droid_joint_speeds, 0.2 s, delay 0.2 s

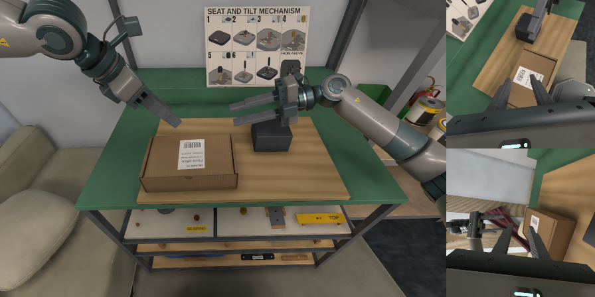R joints 55 44 -50 102 -56 55 36, 598 -61 195, 0 97 -26, 0 -26 -97, 40. L joints 117 48 -104 124 -82 55 19, 557 111 231, 28 -44 -85, -84 -54 0, 50. Torso joints 619. Base. Camera 135 -4 549, 69 -3 -73, -5 -100 0

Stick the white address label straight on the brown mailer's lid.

[0.00, 0.00, 0.00, 0.00, 0.00, 0.00, 0.00, 0.69, 0.00, 0.00, 0.00, 0.00, 0.00, 0.00, 0.00, 0.61, 0.000, 0.000, 0.000, 0.00]
